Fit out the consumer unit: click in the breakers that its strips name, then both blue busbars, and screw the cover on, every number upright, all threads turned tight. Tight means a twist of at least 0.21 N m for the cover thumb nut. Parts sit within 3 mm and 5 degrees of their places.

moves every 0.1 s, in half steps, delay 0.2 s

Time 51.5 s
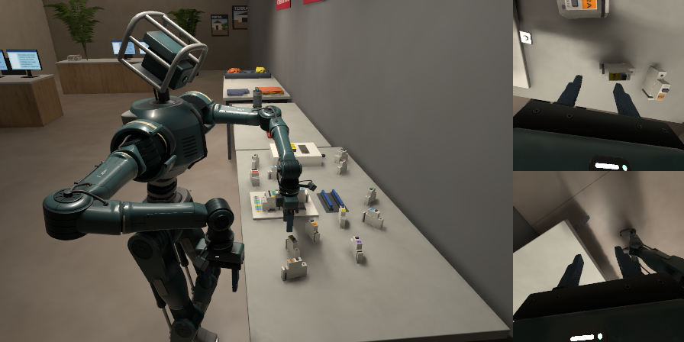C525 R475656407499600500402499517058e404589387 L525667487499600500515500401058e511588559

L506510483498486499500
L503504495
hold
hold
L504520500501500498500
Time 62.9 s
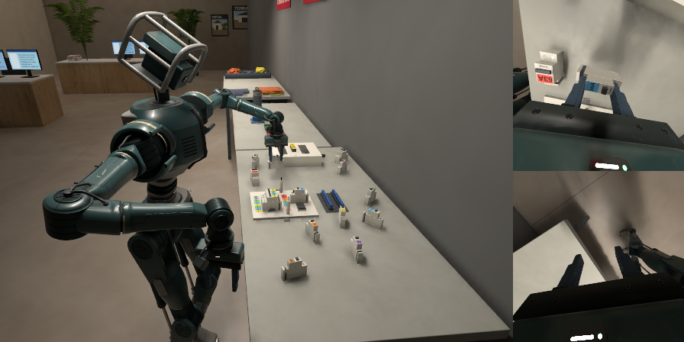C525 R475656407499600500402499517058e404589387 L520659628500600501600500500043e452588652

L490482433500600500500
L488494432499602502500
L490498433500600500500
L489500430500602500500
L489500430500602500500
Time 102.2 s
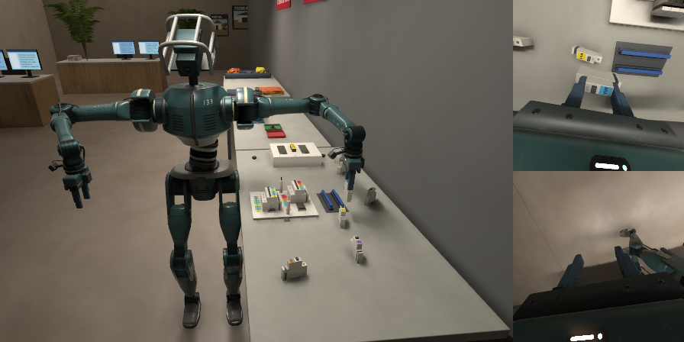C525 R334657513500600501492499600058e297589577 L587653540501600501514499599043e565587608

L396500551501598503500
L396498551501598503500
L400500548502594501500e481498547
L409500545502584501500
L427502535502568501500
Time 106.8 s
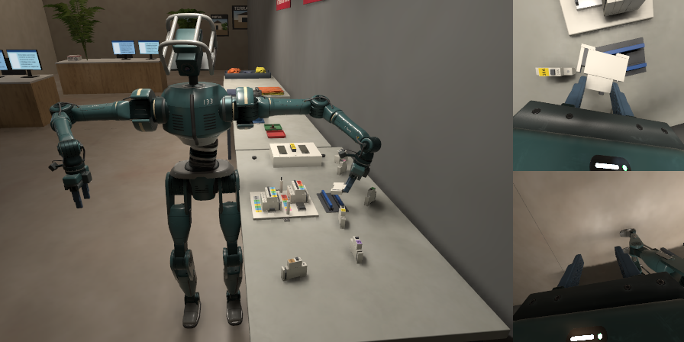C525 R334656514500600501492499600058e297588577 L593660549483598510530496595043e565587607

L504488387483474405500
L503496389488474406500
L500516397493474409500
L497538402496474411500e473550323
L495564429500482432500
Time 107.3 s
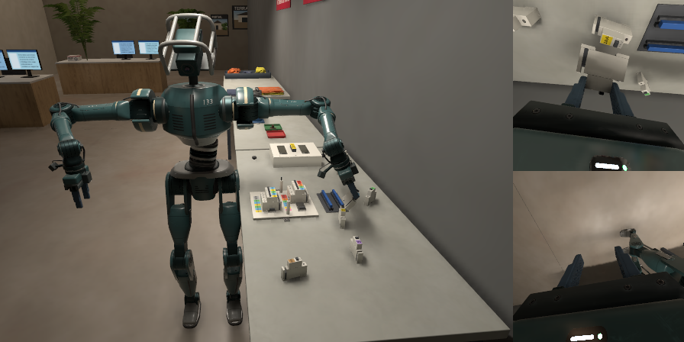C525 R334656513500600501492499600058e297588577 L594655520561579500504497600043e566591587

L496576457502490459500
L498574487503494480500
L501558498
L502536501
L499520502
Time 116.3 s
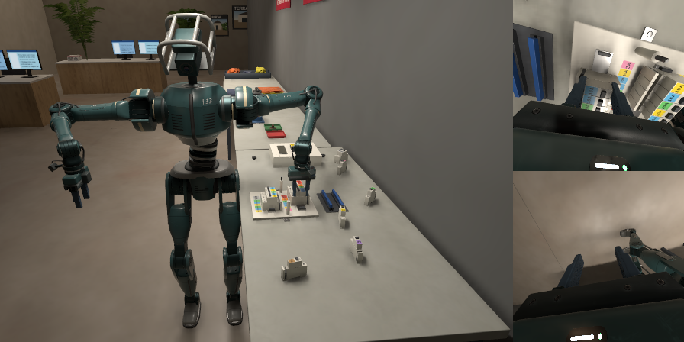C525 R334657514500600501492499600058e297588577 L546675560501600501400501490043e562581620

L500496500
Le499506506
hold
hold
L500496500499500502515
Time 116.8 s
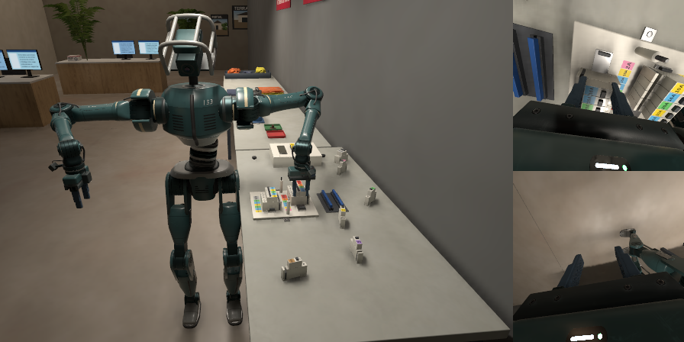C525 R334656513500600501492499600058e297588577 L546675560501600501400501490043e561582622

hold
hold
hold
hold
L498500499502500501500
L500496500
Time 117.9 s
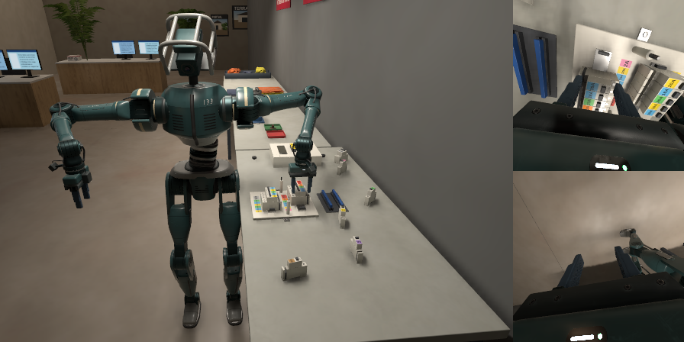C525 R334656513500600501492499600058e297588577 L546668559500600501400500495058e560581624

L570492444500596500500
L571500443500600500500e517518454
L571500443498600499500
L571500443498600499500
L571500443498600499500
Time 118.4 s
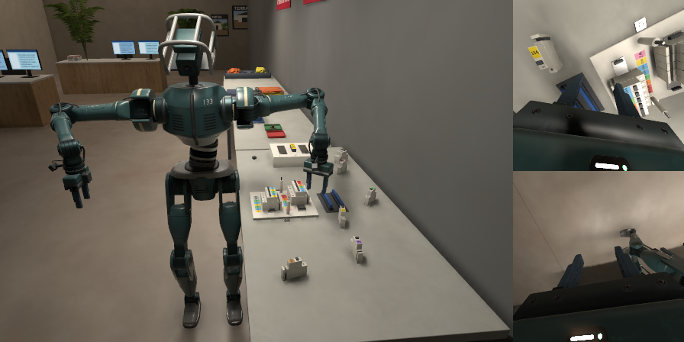C525 R334656513500600501492499600058e297588577 L562663547500600501422499563058e563583616

L568504443499598497500
L561510451501590498500
L544522464501564498500
L523530481498534499500
L508524495
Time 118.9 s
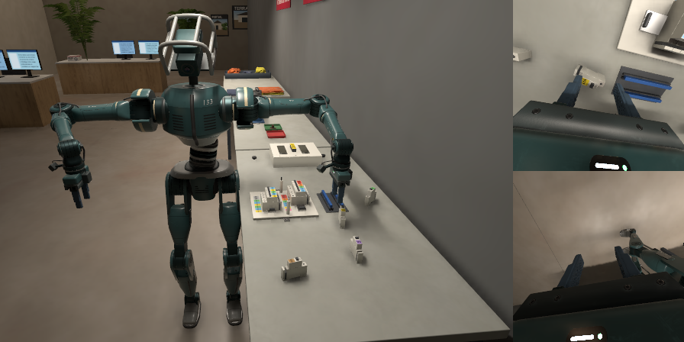C525 R334656513500600501492499600058e297589577 L581665531500600501505499600058e566588599

hold
L500500500
hold
hold
hold
L504520500503500499500
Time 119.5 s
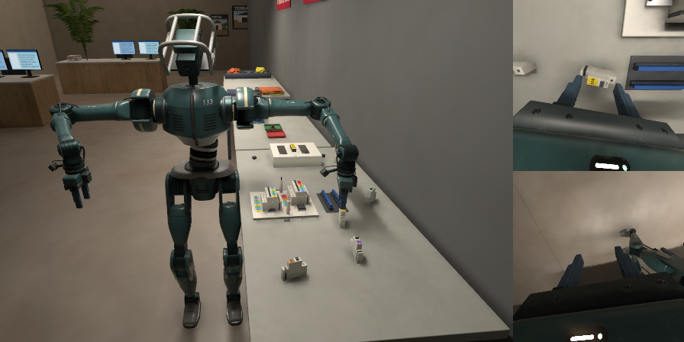C525 R334656513500600501492499600058e297589577 L583669530500600501514499599058e566588598

L507540500503498499500
L506548499
L503540499500500500474
L500526500500500500500
L500514500
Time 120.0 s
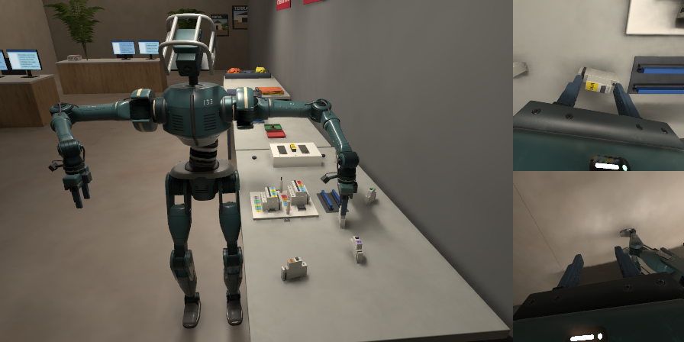C525 R334656513500600501492499600058e297589577 L584677530501600502513498599054e566590594

hold
L500504500
hold
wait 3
L500480500
L498452503500496500500
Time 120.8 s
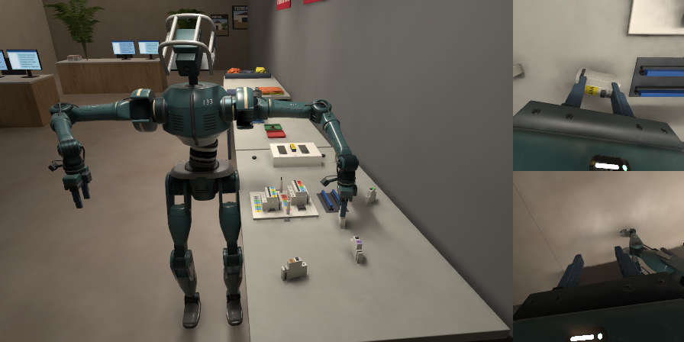C525 R334656513500600501492499600058e297589577 L584678530501600502513498599043e566590593

L488420509500482500500
L474402519500464500500
L453410530500438500500
L439434542500416500500e493486564
L428462547499404502500e490492562
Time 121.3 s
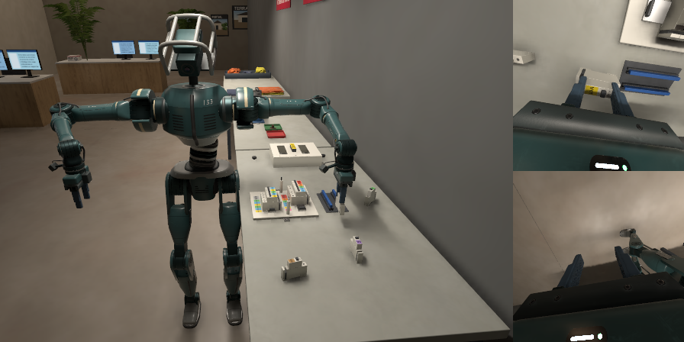C525 R334656513500600501492499600058e297589577 L578659534501600502486498599043e566586604

L426480548499400502500e488494554
L426494548501400503500e487492551
L427498549501400503500
L427500549500400500500
L429500546500406500500
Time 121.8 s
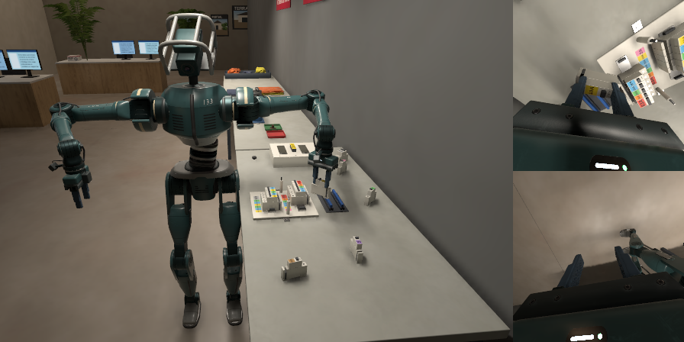C525 R334656513500600501492499600058e297588577 L559654546500600501414499551043e563583619

L442500537502422501500
L459500529502442501500e492498521
L479500515500468500500e494504513
hold
hold
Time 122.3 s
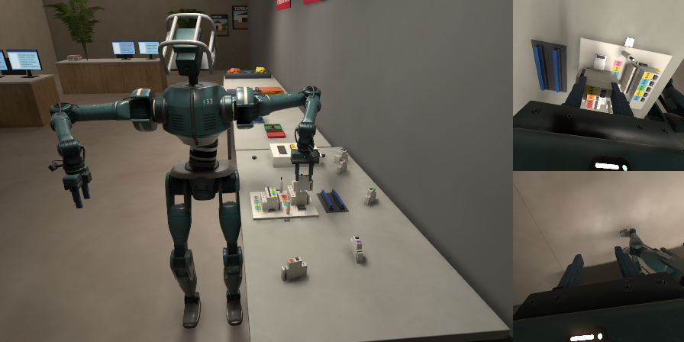C525 R334656513500600501492499600058e297588577 L546654555501600501400501492043e560582626

hold
L500510500502498501500
L500524500
L500542500
L500554500
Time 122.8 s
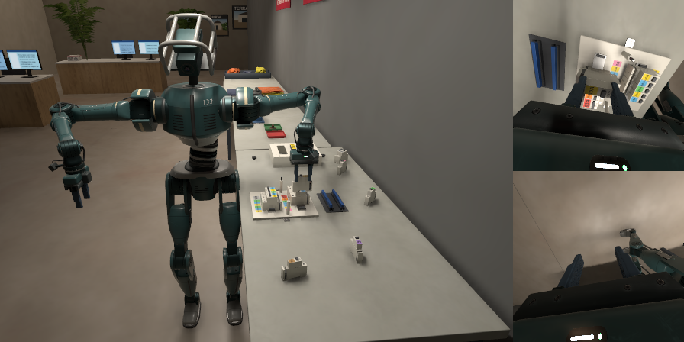C525 R334656513500600501492499600058e297588577 L546656555500600502400500491043e560582625

L499558502
L500556504
L500548504
L501536503
L500532500
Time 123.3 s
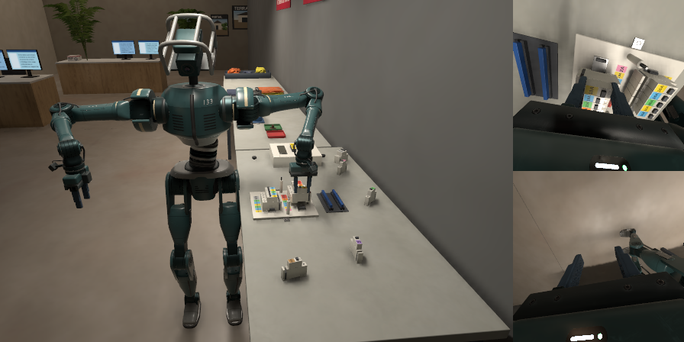C525 R334656513500600501492499600058e297588577 L546671556500600502400500491043e562582619

L500530500
L500528500e505510489
L500536500
L500538500
L500534500499500502500
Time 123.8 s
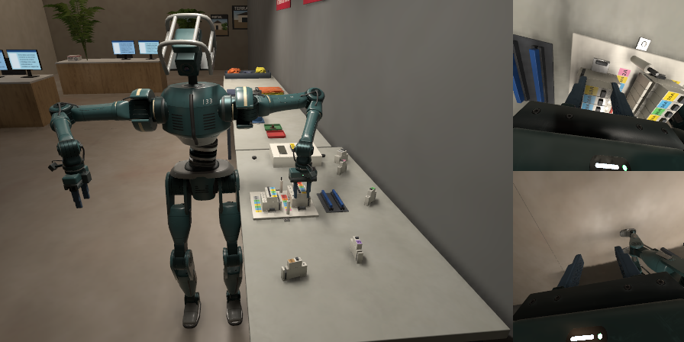C525 R334657514500600501492499600058e297588577 L546675556500600501400500491043e563583617

L500516500
L500500500
L500496500
L500494500
hold
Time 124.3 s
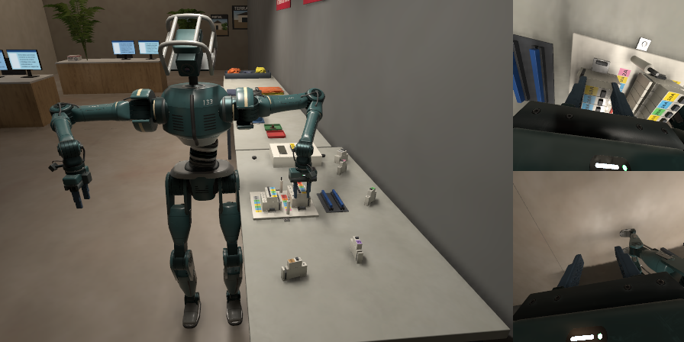C525 R334657513500600501492499600058e297589577 L546675556501600501400501491043e563583618

hold
L500496500499500502515
hold
L500496500
hold
L500496500
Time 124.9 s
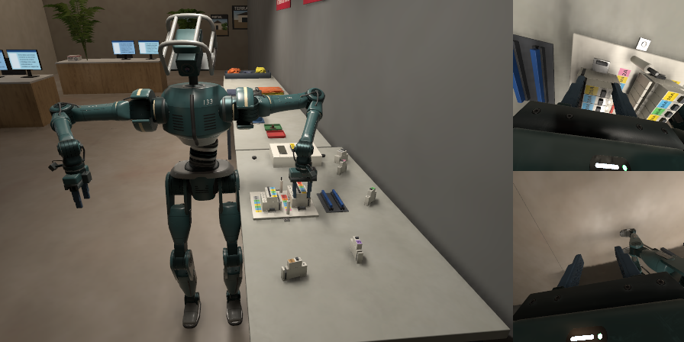C525 R334656513500600501492499600058e297588577 L546674556500600501400500491058e563583618

L500480500
L506460501500498500500
L532450506500492500500
L561452512500484500500e483496543
L592470519500476500500e483500539
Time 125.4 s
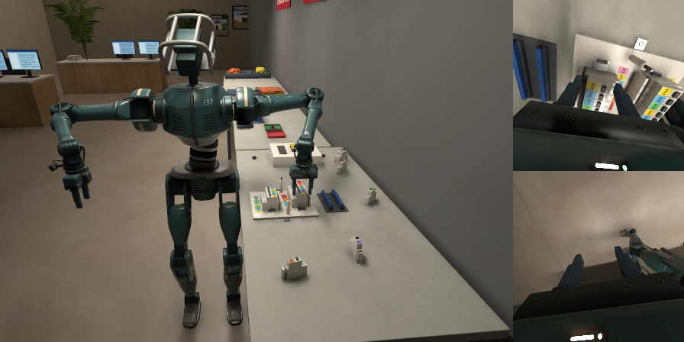C525 R334656513500600501492499600058e297588577 L547668556500600501401500489058e561581623

L611490522500470500500e489500521
L617502523500468500500e494500513
L618502521500470500500e500502500
L620500522501468498500e504506493
L617502523501468498500
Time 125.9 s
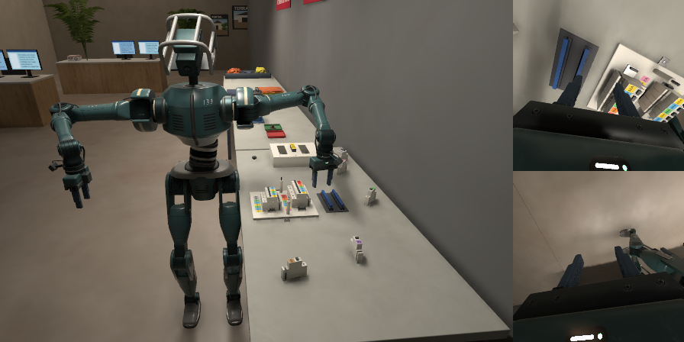C525 R334656513500600501492499600058e297588577 L574663561499600501406500465058e558581628

L620500522501468498500
L619502524501470498500
L616500522499470497500e518518459
L614502521499470497500
L602506518501474498500
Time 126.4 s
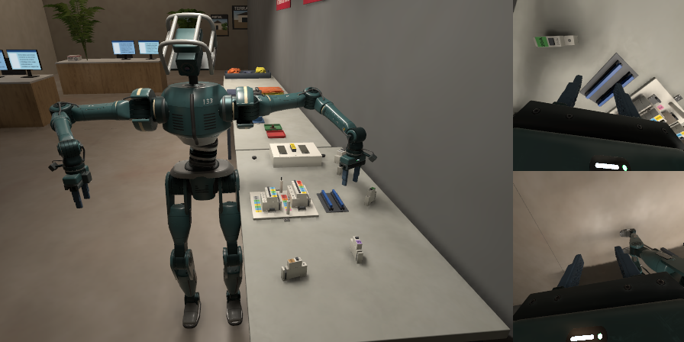C525 R334656513500600501492499600058e297588577 L602663567499600501418500442058e561583623

L582514515501478498500
L553524509501486498500
L526530504501494498500
L506522501
L502508501
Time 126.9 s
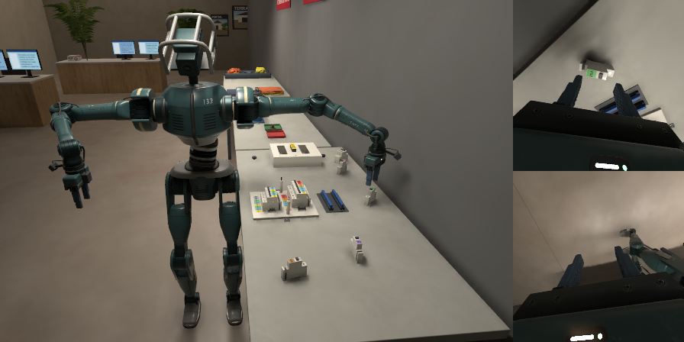C525 R334656513500600501492499600058e297588577 L626666572499600501433500426058e565587608

L500500500
hold
hold
hold
L496520502500498500500
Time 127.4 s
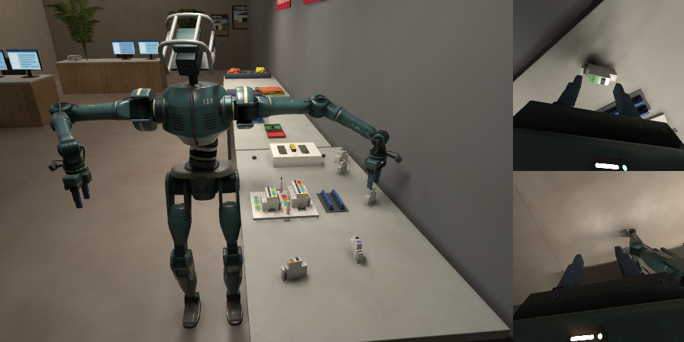C525 R334656513500600501492499600058e297588577 L627668572500600501433501426058e566587605

L492540505
L493546503500498500500
L499540502500498500474
L500528500
L500514500
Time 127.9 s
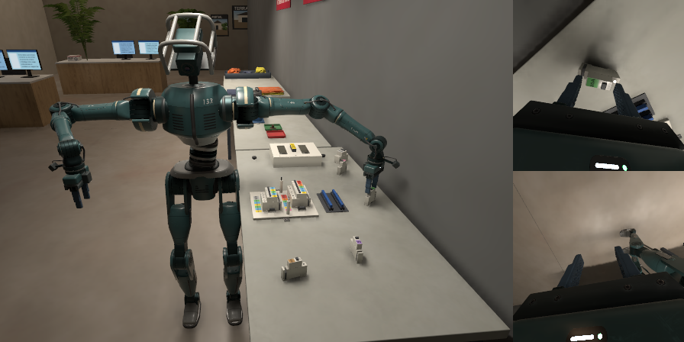C525 R334656513500600501492499600058e297588577 L626676572500600501434501425058e566588604

L500504500
hold
hold
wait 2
L500480500
L500454500
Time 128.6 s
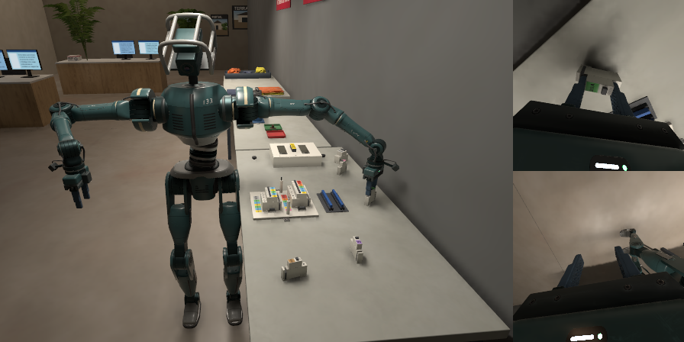C525 R334656513500600501492499600058e297588577 L626678572500600501435501424043e566589601

L500426500
L499410502e492492547
L499408502
L499414502
L500430500
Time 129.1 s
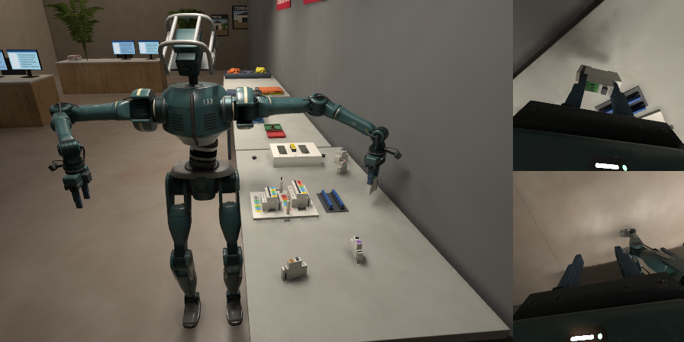C525 R334656513500600501492499600058e297589577 L626660572500600501435501424043e565587611

L500452500
L500476500
hold
hold
hold
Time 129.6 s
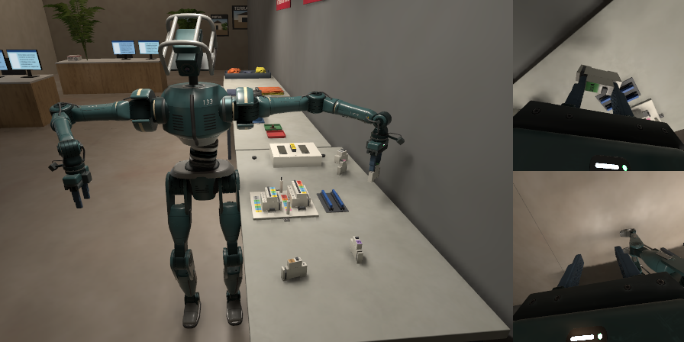C525 R334656513500600501492499600058e297588577 L626649572500600501435501424043e564585613

B497500500
B486499500
B472498501
B458498501
L499498506497500501500 B448497501
B441497501
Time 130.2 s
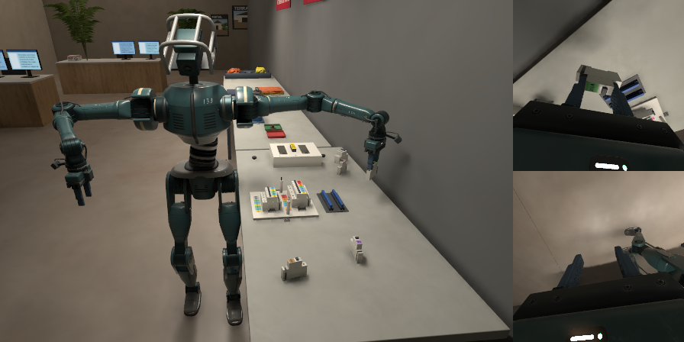C525 R333657521500600501492499600058e297588583 L625649580500600502435501424043e563585619

B439496502
L500498500 B441497502
B448497501
B458498501
B470498501
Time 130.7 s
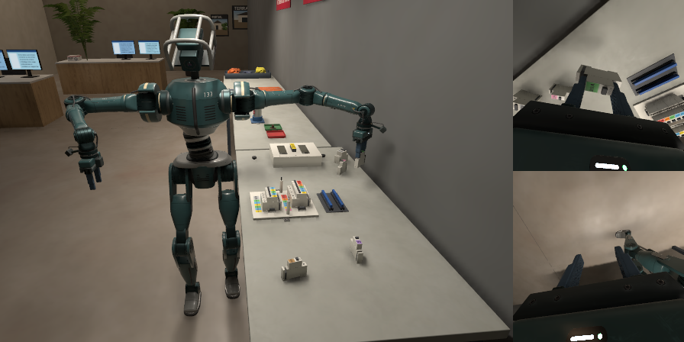C525 R330656554500600501491499600058e292588617 L620649615500600500435500424043e559585655

B485499500
hold
hold
hold
hold
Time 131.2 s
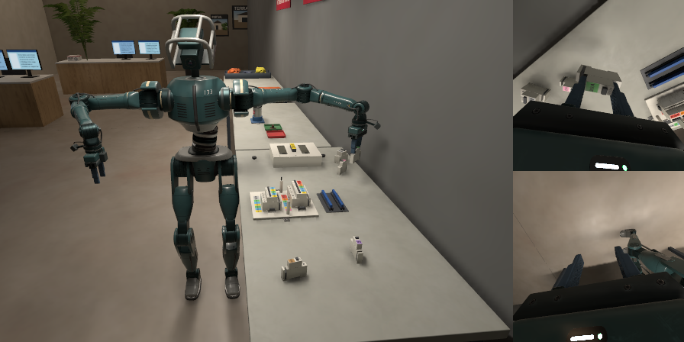C525 R329656562500600501491499600058e291588625 L619649623500600501435500424043e558585663

hold
hold
hold
L484488492500504500500
L463480484500508500500
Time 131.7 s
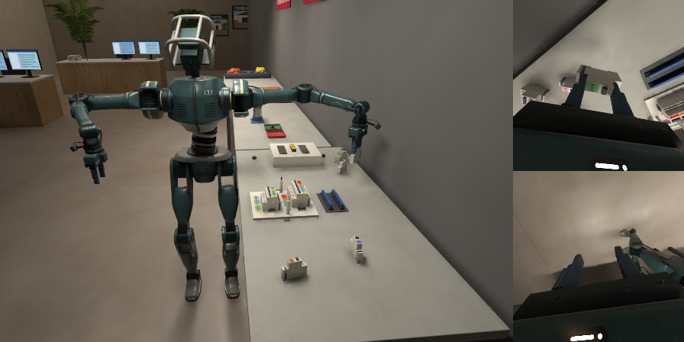C525 R329656562500600501491499600058e291588625 L619649623500600501435500424043e558585663

L431486471500514500500
L404498457500518500500
L386504448500522500500e488498535
L378506446499524502500
L377508445499526502500
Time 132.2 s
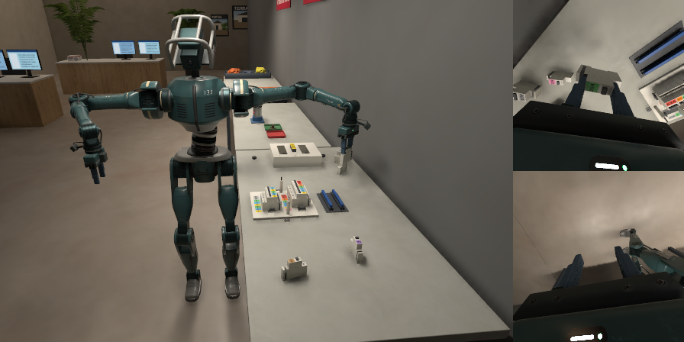C525 R329656562500600501491499600058e291588625 L603647616501600501427501432043e555583671

L377508445501526503500
L377506445502526501500e506504487
L375506444500524500500e509508477
L378506443499524502500e513506463
L378508446499526502500e516506451
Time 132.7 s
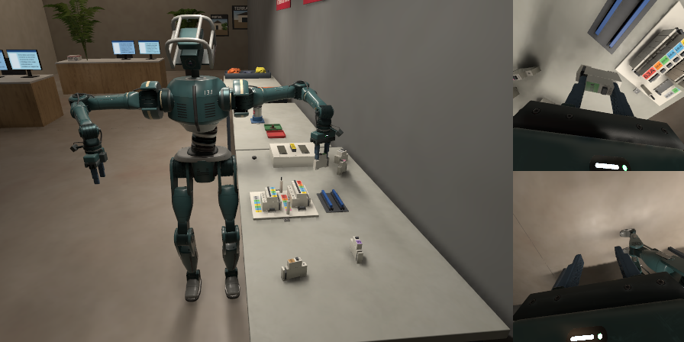C525 R329656562500600501491499600058e291589625 L567649599501600501412501453043e555583672

L378508446501526503500e519512439
L377506445500524500500
L378506443500524500500
L378506446500526500500
L390506451499524502500
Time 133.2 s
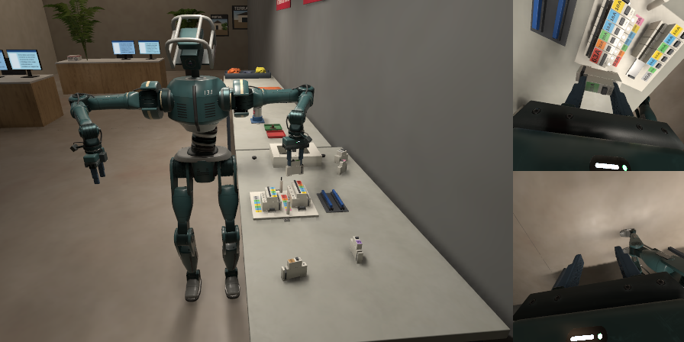C525 R329656562500600501491499600058e291588625 L535651585501600501403501474043e559586653

L406504458499518502500
L429502470502514501500
L450502478500510500500
L477502488
L492500497500502500500
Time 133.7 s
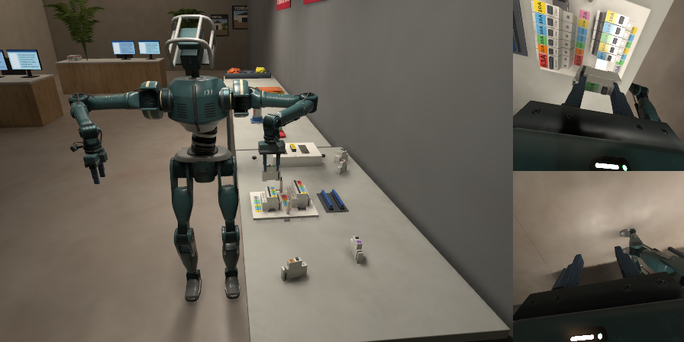C525 R328656562500600501491499600058e291588625 L512652574501600501400501490043e559591631

hold
hold
L506506494
L510514492498498499500
L507522493
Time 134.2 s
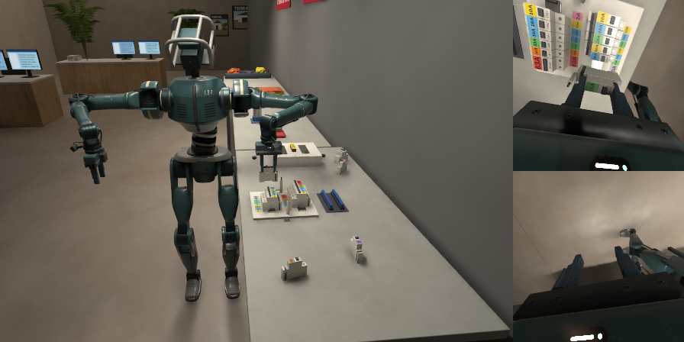C525 R328656562500600501491499600058e291588625 L511653574501600501400501491043e558591630

L503526495
L501540498
L498552499499500502500
L499550497e498506492
L500540496e497502489
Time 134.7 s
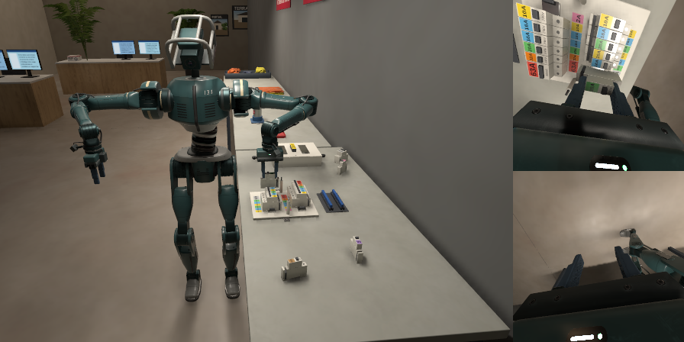C525 R328656562500600501491499600058e291589625 L512661573501600501400501490043e558593629

L500526496
L500516500
L500508500
hold
hold
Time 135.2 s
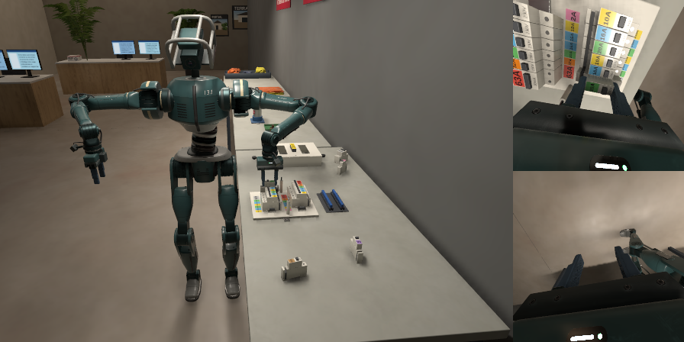C525 R329656562500600501491499600058e291589625 L512669572500600500400500490043e558594627

hold
hold
hold
L499496497
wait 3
L500508500
L500516500
L500520500
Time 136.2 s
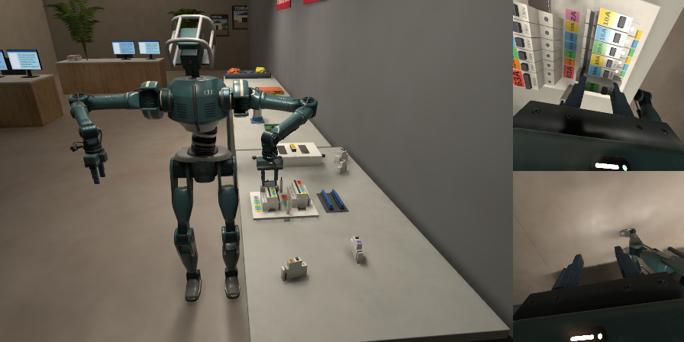C525 R329656562500600501491499600058e291588625 L512669572501600501400501491043e558594627

L500520500
L501526498
L501530498
L501530498
L501534498
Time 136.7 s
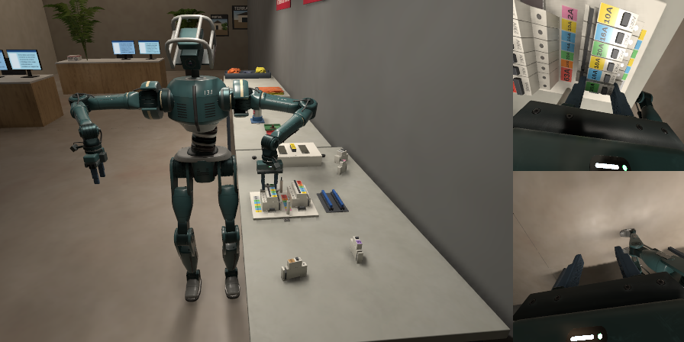C525 R328656562500600501491499600058e291588625 L512675572500600501400501491043e557596626

L500536500
L500532500
L500516500
L500498500
L500494500
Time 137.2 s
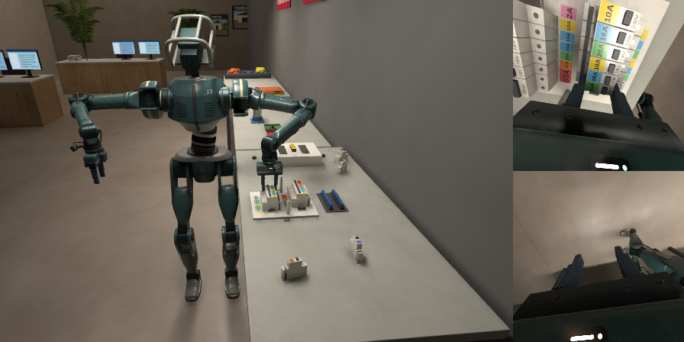C525 R328657562500600501491499600058e291588625 L512675572501600500400501491043e557596626

hold
hold
hold
L498494499500500500515
hold
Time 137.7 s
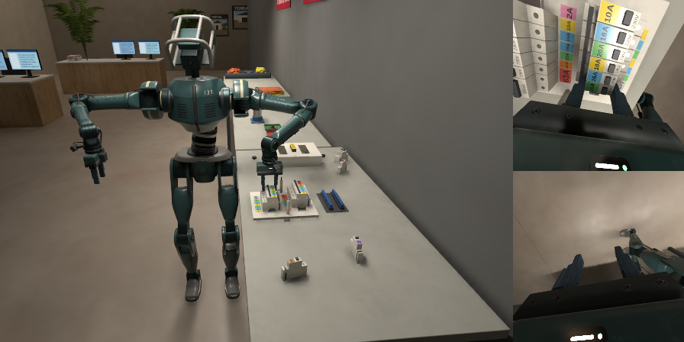C525 R329656562500600501491499600058e291589625 L512675572501600500400501491043e557596626

L500494500
hold
L502498501
L502478501
L504456505500494500500
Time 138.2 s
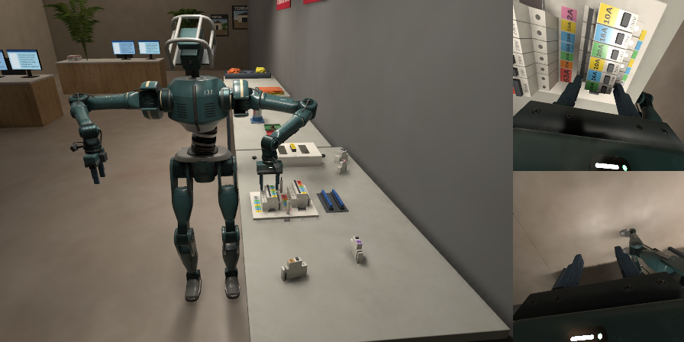C525 R329656562500600501491499600058e291588625 L512674572501600500400501491058e557596626

L524446529502474501500
L551450555502452501500
L572470577500432500500
L583492591500418500500
L588502597500412500500
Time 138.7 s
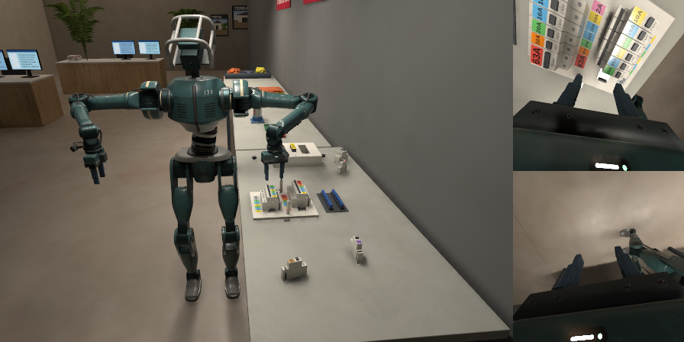C525 R329656562500600501491499600058e291588625 L522663582501600500408501460058e560589643

L591502596502412501500e476462631
L591500596502414501500e464470619
L588500594500414500500
L588502597500414500500
L589502595500414500500e453476577
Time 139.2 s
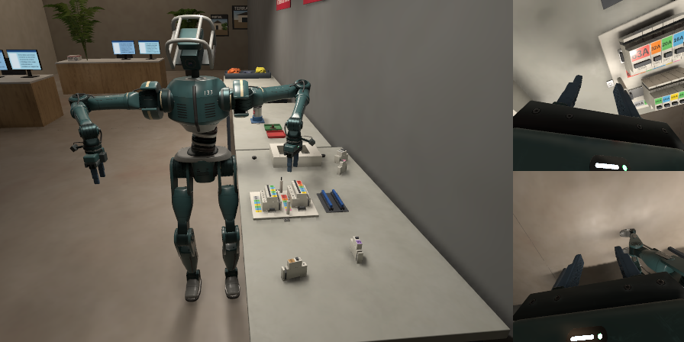C525 R329656562500600501491499600058e291589625 L545662608500600500467500406058e553579676

L591502596502412501500e453484572
L591502596502414501500e457490558
L589502595501416498500e463494545
L591500596501414498500e468496537
L589500595500412500500e478500524
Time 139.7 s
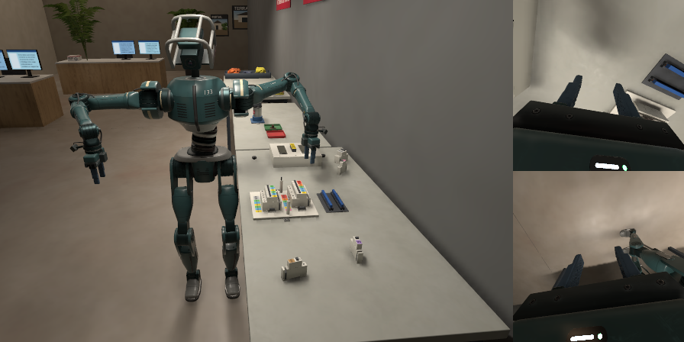C525 R328656562500600501491499600058e291589625 L569663633500600500544500410058e541575694

L589500595500414500500e485504517
L589500595500414500500e491508511
L589500595500414500500e502514501
L589502595502414501500e510516492
L589502595503414499500e519522484
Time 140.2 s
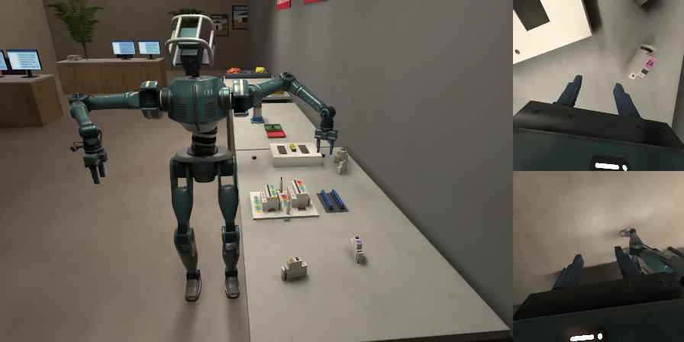C525 R328656562500600501491499600058e291589625 L593663659500600500596500471058e537577698

L590500593501414498500
L589500592501416498500
L578504583501426498500
L566510569500438500500
L545520544500458500500
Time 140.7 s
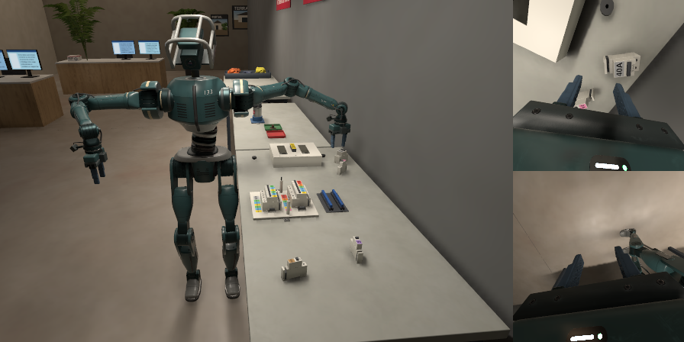C525 R328656562500600501491499600058e291588625 L613663682500600500592500540058e543582693

L525530520501480498500
L510524506501494498500
hold
hold
hold
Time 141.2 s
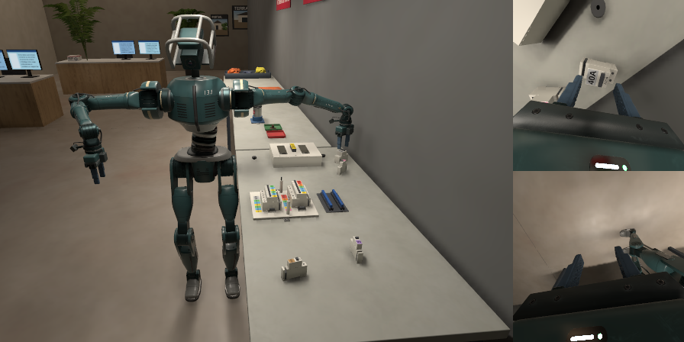C525 R329656562500600501491499600058e291588625 L621668690500600500578500563058e550592682

L498520499502500501500
L497540498
L498546496502500501500
L499538497503500499474
L501524498
